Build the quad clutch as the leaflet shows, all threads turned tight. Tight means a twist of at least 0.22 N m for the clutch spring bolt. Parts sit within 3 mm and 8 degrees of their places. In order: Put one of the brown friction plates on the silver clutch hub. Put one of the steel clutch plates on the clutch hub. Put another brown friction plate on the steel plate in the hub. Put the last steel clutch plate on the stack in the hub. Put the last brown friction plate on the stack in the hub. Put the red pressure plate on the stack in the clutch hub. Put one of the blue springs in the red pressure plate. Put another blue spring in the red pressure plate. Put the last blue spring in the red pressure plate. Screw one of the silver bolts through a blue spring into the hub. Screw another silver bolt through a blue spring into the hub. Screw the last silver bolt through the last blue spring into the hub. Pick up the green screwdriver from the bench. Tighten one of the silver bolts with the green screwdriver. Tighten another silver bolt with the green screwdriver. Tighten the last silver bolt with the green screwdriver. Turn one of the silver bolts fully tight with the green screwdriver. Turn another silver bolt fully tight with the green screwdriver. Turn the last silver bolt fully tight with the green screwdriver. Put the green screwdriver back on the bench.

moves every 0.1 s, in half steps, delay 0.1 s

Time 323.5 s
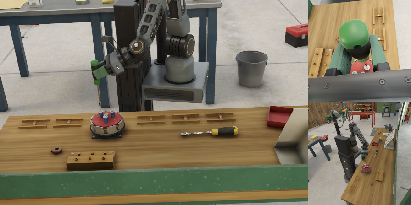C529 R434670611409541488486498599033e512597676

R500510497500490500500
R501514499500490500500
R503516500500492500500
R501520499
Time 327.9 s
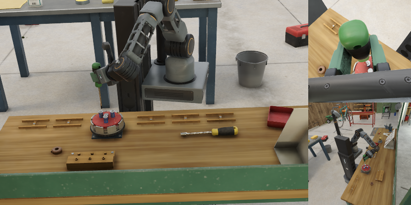C529 R436671608427541555560498580033e502610649

R506498486500438500500
R508496485500438500500
R506496483500438500500
R505496485499438501500
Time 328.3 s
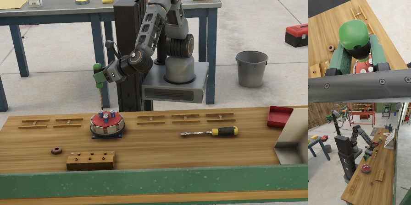C529 R437670605410541516517498599033e508602662

R505498485499438501500
R506498486501438501500
R508496485501440501500
R506496486500446500500
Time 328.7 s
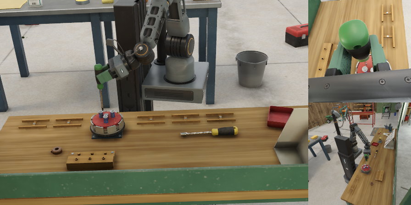C529 R439670601412540475471498596033e512598674

R506498489500452500500
R506500492500464500500
R503500494500476500500
R502498496
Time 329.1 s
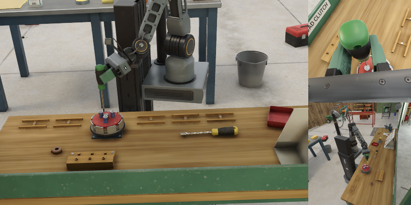C529 R440670599423541452446498584033e514597680

hold
hold
hold
R501510501
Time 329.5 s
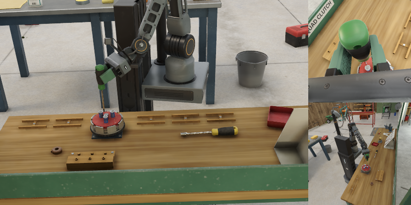C529 R440670599423541451446498584033e514596680

R503522503501498499500
R501526501
R500522500
R500518500500504500500
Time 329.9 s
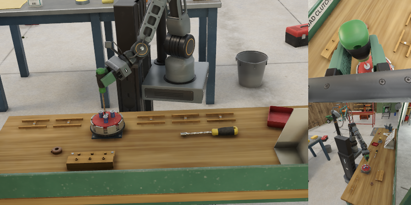C529 R440674600424541450445498583033e513597679

R501512501500510500500
R500504500500518500500
R500504500500524500500
R499504501499532499500
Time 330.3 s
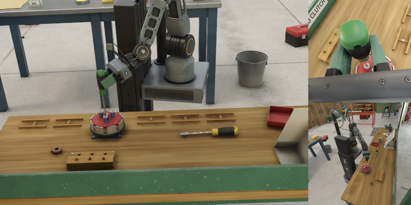C529 R440676600419541458453498588033e512597676

R499504501499536499500
R499504501499538499500
R500506503500540500500
R500506503500542500500
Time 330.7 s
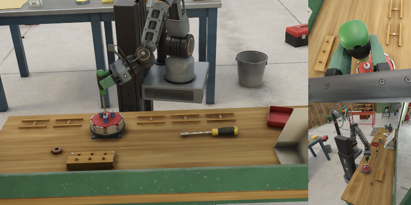C529 R440675600411541482480498598033e510600668

R500506503500542500500
R498506504500542500500
R498506504500542500500
R498506504500542500500
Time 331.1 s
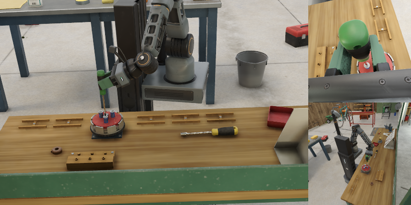C529 R440675600409541509508498600033e509603659

R500506506499542501500
R500506506500542500500
R498506504500542500500
R498506504500542500500
